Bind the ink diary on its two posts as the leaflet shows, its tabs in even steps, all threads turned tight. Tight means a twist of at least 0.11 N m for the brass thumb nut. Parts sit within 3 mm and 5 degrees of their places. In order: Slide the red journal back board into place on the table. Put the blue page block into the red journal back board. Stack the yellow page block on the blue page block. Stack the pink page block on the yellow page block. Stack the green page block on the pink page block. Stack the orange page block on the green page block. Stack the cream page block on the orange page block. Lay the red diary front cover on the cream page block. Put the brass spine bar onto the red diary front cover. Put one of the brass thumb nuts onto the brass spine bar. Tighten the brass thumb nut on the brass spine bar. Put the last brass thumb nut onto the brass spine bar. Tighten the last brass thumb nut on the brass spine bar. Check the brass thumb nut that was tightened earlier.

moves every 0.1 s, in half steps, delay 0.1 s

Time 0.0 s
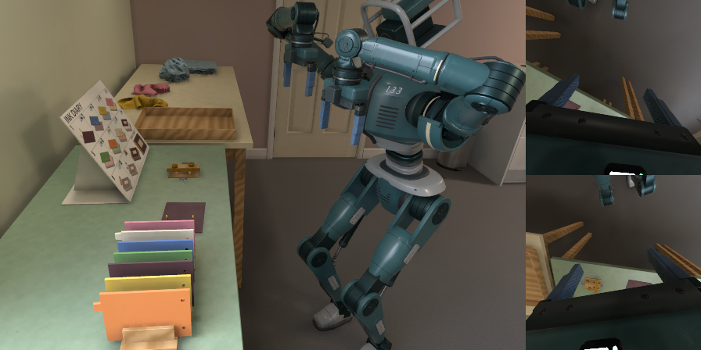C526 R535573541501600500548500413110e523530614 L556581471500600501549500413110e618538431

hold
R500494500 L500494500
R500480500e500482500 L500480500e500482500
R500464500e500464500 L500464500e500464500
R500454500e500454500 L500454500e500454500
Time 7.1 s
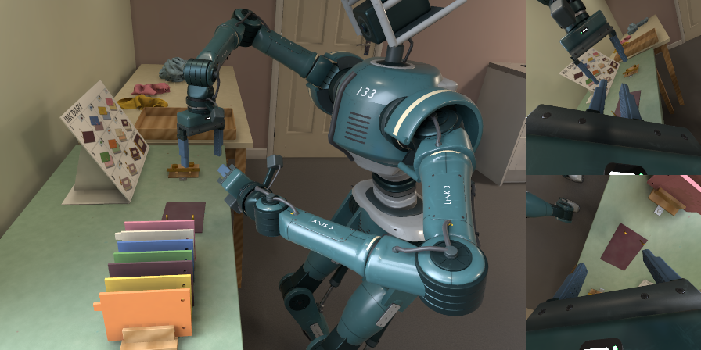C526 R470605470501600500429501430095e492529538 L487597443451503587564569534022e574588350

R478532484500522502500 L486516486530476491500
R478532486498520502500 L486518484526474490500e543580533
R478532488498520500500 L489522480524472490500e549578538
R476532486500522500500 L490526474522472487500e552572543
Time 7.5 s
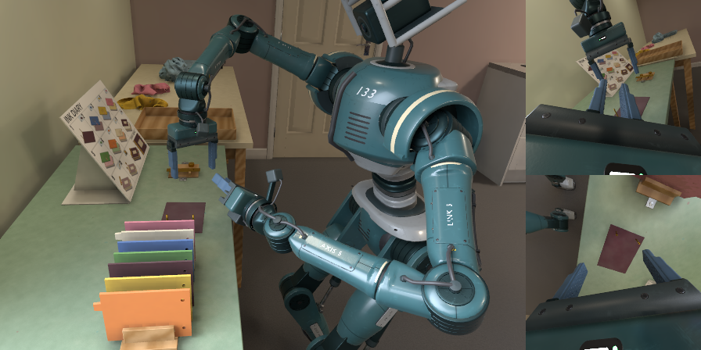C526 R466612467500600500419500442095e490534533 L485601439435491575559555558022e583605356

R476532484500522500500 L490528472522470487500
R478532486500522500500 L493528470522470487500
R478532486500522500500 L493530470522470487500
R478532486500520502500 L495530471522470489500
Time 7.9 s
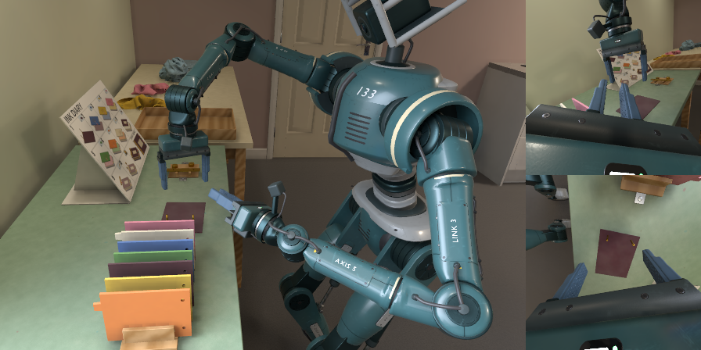C526 R461618464501600500411501455095e488537529 L483606434421487560551541576022e592615365

R482532487500520502500 L495532469522470491500
R485530492500522500500 L500538462520470489500
R491528494500522500500 L507548455518468487500
R496528497500522502500 L514558450516466486500
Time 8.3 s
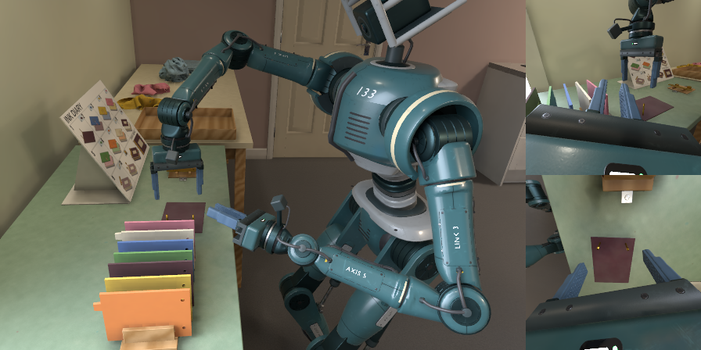C526 R457626462501600500404501472095e487543524 L483615426408486536532522592022e606629385

R500526500500522502500 L516562448516466488500
R500524500500520500500 L508560453514466488500
R498522500498518500500 L496552459514466486500
R498518500498514500500 L480542471514468488500
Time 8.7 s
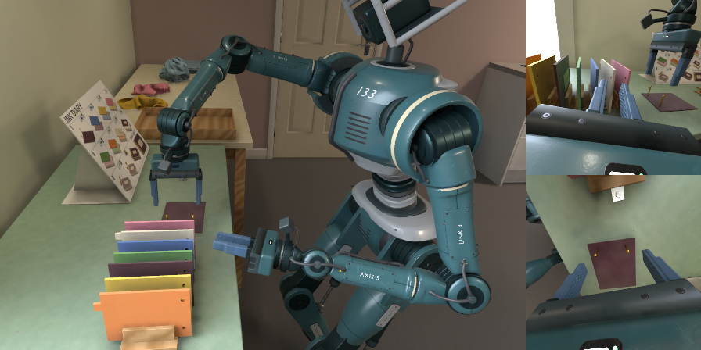C526 R457631461500600500401500487095e487545523 L485628415401493510509509599022e614634406

R500512502500510500500 L471532481514470490500e473520593
L473520490511476494500e473512571
L483512493507484495500e480506547
L492506497
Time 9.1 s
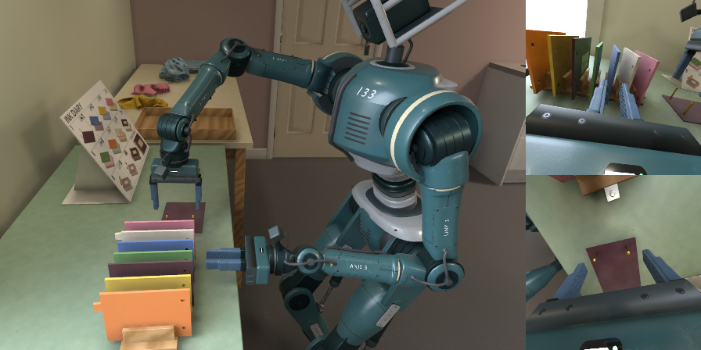C526 R457633461500600500400500493095e487546522 L480634412400499491491501600022e610637419

hold
hold
R500500500
R500502500
R502510502
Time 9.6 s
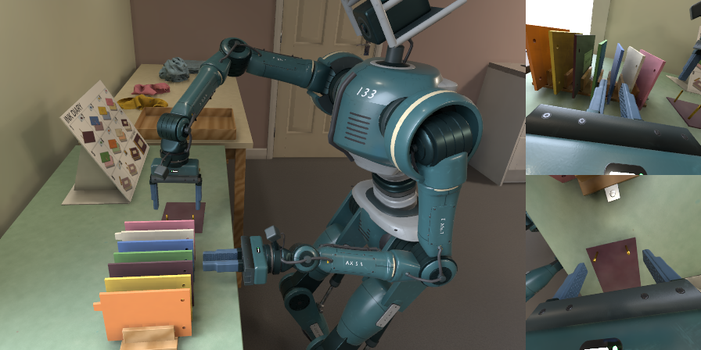C526 R457633461500600500400500493095e487546522 L479634411401500488488500599022e609637422

R504518503
R505528505
R505536505
R504540503
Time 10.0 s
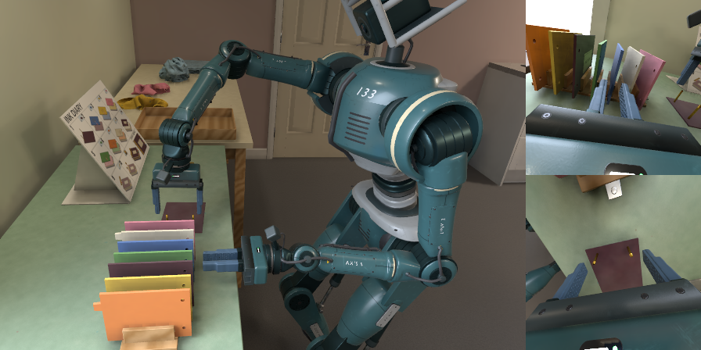C526 R458638462500600500400500493095e486547523 L480634411401500488488500599022e609637422

R500536500e496530499
R500528500e496526499
R500520502e498516500
R500510500
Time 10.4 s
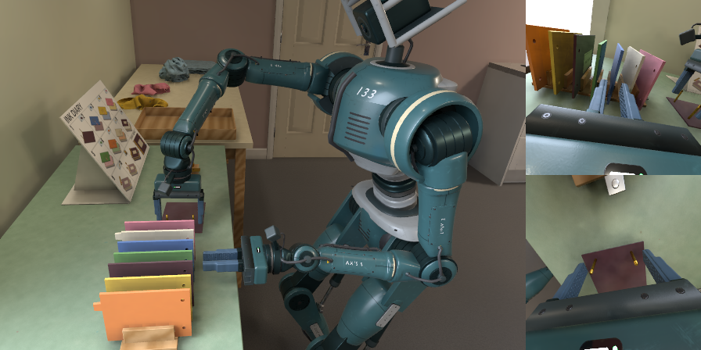C526 R458645462500600500400500493095e485553522 L479634411401500488488500599022e609637422

hold
R500498500500500500473
hold
R500500500
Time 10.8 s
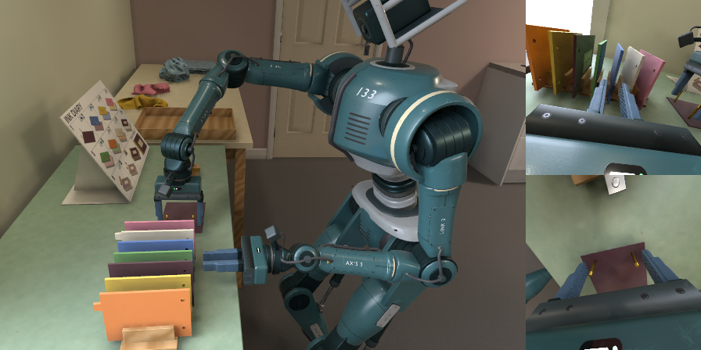C526 R458646462500600500400500493083e485554522 L480634411401500488488500599022e609637422

hold
hold
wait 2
R502496500500498500494
R504494501500494500500
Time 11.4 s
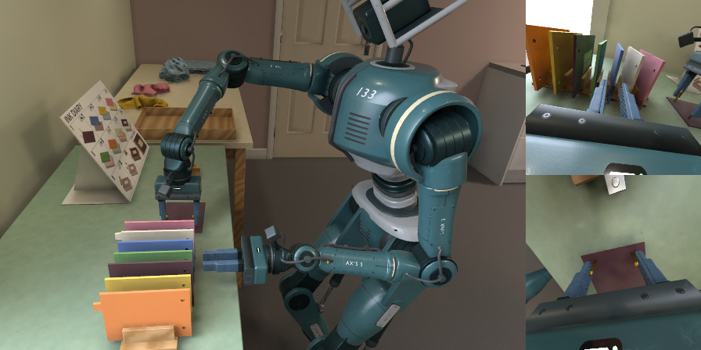C526 R458646462500600500400500493072e485554522 L479634411401500488488500599022e609637422

R510492502500486500500
R518494503500476500500
R524496504500468500500
R528498504502466500500
